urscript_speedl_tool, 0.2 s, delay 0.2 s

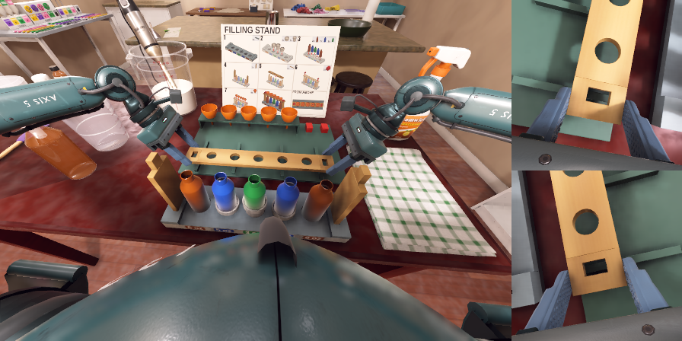R 199 334 314, -46 88 5, 9 0 100, 56. L -184 335 348, 48 88 -4, -9 0 -100, 56. Base. Head 5 50. Camera 392, 0 76 65, 100 0 0

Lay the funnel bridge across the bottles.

speedl(in_tool([0.088, -0.066, -0.182, 0.00, 0.00, 0.00]), a=5) # right
rq_move(140) # right
speedl(in_tool([0.109, 0.073, -0.175, -0.03, 0.03, -0.02]), a=5) # left
rq_move(140) # left
set_base([0.000, 0.000, 0.00])
set_head([0.00, 0.00])
